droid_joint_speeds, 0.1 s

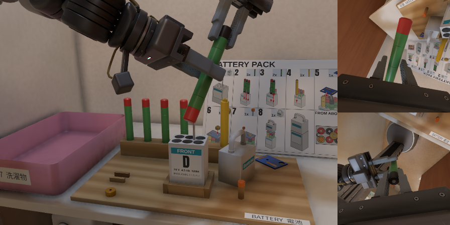R joints 109 61 -123 122 -64 32 -52, 333 -319 1159, -40 37 -84, 28 -82 -50, 21. L joints 70 -16 -114 102 -6 -52 -75, 308 -298 1100, 28 -82 -50, 87 43 -22, 32. Torso joints 945. Camera -197 -267 1178, 96 8 -27, 7 -100 -4

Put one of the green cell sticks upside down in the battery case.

[0.00, -0.01, 0.00, -0.01, 0.00, 0.00, 0.01, 1.00, 0.00, 0.01, -0.01, 0.02, 0.01, -0.01, -0.01, 0.45, 0.000]
